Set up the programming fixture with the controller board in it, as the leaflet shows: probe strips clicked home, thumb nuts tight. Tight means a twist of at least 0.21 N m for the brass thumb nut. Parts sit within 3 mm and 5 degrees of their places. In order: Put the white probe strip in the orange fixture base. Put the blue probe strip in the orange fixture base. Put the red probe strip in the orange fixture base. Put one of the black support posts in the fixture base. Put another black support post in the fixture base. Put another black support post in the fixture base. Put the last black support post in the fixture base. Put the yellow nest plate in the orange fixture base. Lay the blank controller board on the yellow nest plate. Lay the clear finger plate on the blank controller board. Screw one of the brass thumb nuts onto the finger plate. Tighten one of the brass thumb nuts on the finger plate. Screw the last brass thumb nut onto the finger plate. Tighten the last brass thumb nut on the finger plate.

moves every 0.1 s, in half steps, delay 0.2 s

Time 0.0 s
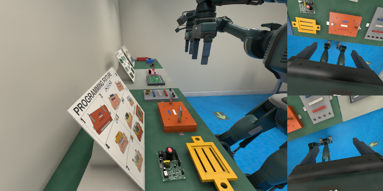C524 R574531494500600501506499600110e641489527 L553528389500600500507500600110e588484323

hold
B504498501
B514494504
B527489509
B540484513
B549480515
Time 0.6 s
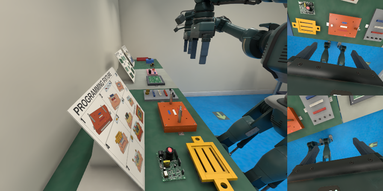C524 R568531496500600501505499600110e634489529 L548527390500600500505500600110e583484325

B554478516
B555478517
B553479516
B546481514
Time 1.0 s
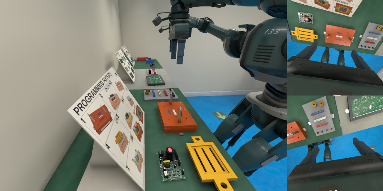C524 R541531501500600501500499600110e606489537 L526528395500600500500500600110e565484331

B535485511
B522491508
B509497503
hold
